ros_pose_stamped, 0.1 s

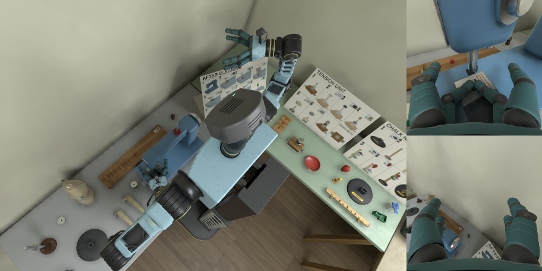R 304 -265 619, 78 56 -28, 61 -79 10, 112, tips 19 -66 131, 19 66 131, -19 66 131, -19 -66 131. L 301 149 78, 83 -45 -34, -48 -88 0, 112, tips 19 66 131, 19 -66 131, -19 -8 131, -19 8 131. Base. Camera 0 307 1290, 18 -35 -92, -73 -68 12
right_pose: {position: {x: 0.3035, y: -0.2654, z: 0.6190}, orientation: {x: -0.748, y: -0.284, z: -0.579, w: 0.156}}
right_gripper: {position: 0.1117}
right_thumb: {thumb_x: 0.0186, thumb_y: -0.0659, thumb_z: 0.1311}
right_index: {index_x: 0.0186, index_y: 0.0657, index_z: 0.1312}
right_middle: {middle_x: -0.0186, middle_y: 0.0657, middle_z: 0.1312}
right_ring: {ring_x: -0.0186, ring_y: -0.0657, ring_z: 0.1312}
left_pose: {position: {x: 0.3006, y: 0.1493, z: 0.0777}, orientation: {x: 0.794, y: -0.200, z: 0.557, w: 0.142}}
left_gripper: {position: 0.1117}
left_thumb: {thumb_x: 0.0186, thumb_y: 0.0662, thumb_z: 0.1310}
left_index: {index_x: 0.0186, index_y: -0.0660, index_z: 0.1309}
left_middle: {middle_x: -0.0186, middle_y: -0.0078, middle_z: 0.1307}
left_ring: {ring_x: -0.0186, ring_y: 0.0078, ring_z: 0.1308}
base: {forward: 0.0000, left: 0.0000, turn_left: 0.000}

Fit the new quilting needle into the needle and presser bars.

right_pose: {position: {x: 0.3035, y: -0.2654, z: 0.6191}, orientation: {x: -0.748, y: -0.285, z: -0.579, w: 0.156}}
right_thumb: {thumb_x: 0.0186, thumb_y: -0.0658, thumb_z: 0.1312}
left_pose: {position: {x: 0.3007, y: 0.1494, z: 0.0776}, orientation: {x: 0.794, y: -0.200, z: 0.557, w: 0.142}}
left_thumb: {thumb_x: 0.0186, thumb_y: 0.0661, thumb_z: 0.1314}
left_index: {index_x: 0.0186, index_y: -0.0658, index_z: 0.1310}
left_middle: {middle_x: -0.0186, middle_y: -0.0034, middle_z: 0.1288}
left_ring: {ring_x: -0.0186, ring_y: 0.0035, ring_z: 0.1288}
base: {forward: 0.0001, left: 0.0000, turn_left: 0.000}
